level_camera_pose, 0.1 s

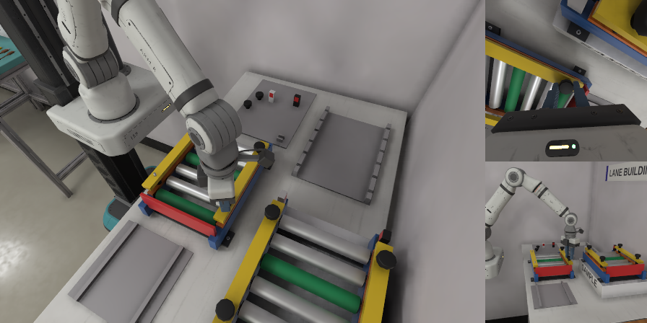R -55 525 317, 0 100 0, 8 0 -100, 28. Base. Camera 1501, -2 78 63, 100 3 0
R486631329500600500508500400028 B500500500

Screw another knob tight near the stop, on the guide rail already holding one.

R486631330500600500458500409000
